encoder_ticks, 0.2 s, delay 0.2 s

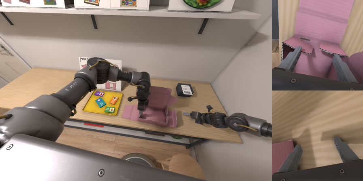R joints 68 60 -111 101 -15 -12 -58, 521 -327 33, 45 38 -81, 2 -91 -42, 74. L joints 82 5 -107 87 -72 -6 83, 486 45 76, 0 -1 -100, 100 2 0, 72. Torso joints 807. Base. Head 11 49. Camera 122 17 701, 65 13 -75, 19 -98 0
2823,2729,789,3197,1874,1908,1393,74,2987,2103,831,3037,1232,1975,2992,72,807,0,0,2048,2176,2602

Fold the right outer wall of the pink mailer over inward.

2853,2722,800,3218,1816,1928,1440,100,2977,2103,822,3033,1238,1967,2985,74,806,0,0,2048,2175,2602
